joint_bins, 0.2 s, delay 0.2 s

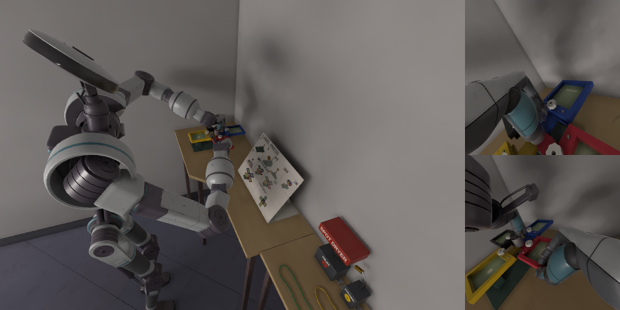R joints 55 8 -69 89 38 -41 69, 592 364 93, -25 70 -67, 94 33 0, 1, tips 23 42 153, 26 70 155, 9 56 78. L joints 85 69 -102 106 19 -78 115, 683 535 113, 26 22 -94, -54 -77 -33, 0, tips 30 -54 100, 26 -60 154, 8 -54 93. Torso joints 555. Base. Camera 200 -827 1019, 30 72 -62, 93 -36 3

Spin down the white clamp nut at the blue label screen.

128 128 128 128 127 128 128 0 128 128 128 128 128 128 128 128 128 127 124 130 120 130 132 125 0 128 128 128 128 128 128 128 128 128 128 128 128 128
